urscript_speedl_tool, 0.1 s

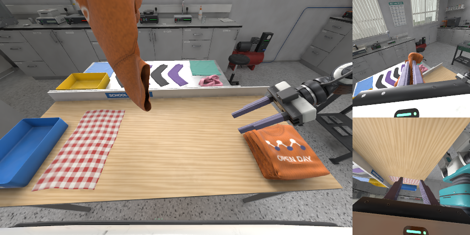R 221 320 260, -77 64 0, 0 0 -100, 58. L -116 -147 311, 41 31 86, 90 0 -43, 9. Base. Head 0 49. Camera 547, 0 75 66, 100 0 0

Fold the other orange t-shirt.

speedl(in_tool([0.000, 0.000, 0.000, 0.00, 0.00, 0.00]), a=5) # right
rq_move(140) # right
speedl(in_tool([-0.001, -0.003, 0.006, 0.00, 0.00, 0.00]), a=5) # left
rq_move(242) # left
set_base([0.000, 0.000, 0.12])
set_head([0.00, 0.00])
